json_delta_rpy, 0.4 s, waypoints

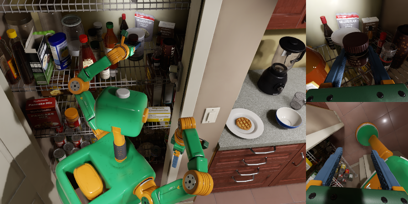R 264 -99 1263, 0 1 -100, -90 -43 0, 65. L 405 437 1458, 78 53 -33, 57 -82 3, 44. Camera -189 -448 2213, 43 51 -74, 80 -60 5

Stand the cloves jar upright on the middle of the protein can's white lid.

{"right": {"position": {"x": -0.4, "y": 0.2, "z": 0.0}, "rotation": {"roll": 0.1, "pitch": 0.0, "yaw": 0.0}}, "left": {"position": {"x": 21.1, "y": 50.7, "z": 23.6}, "rotation": {"roll": 0.6, "pitch": -0.7, "yaw": 12.4}, "grip": 0.42}}
